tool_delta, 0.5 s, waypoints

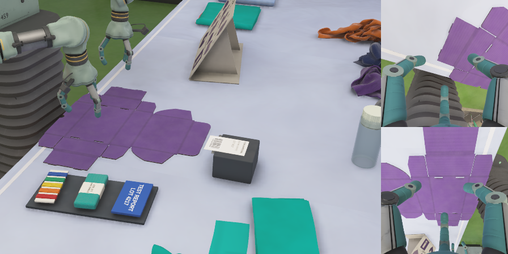R -286 720 1325, 5 99 13, -70 -6 71, 87, tips 0 -57 147, 42 24 147, -42 24 147. L -237 748 1706, -5 99 -12, 64 -6 -77, 87, tips 0 57 147, 42 -24 147, -42 -24 147. Base. Camera 1656, 1 51 86, 100 -3 0

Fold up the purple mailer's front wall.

R475424553501490413466t500519492i487492487m513492487 L502495510499498487466t500481492i486508486m514508486 B500500500
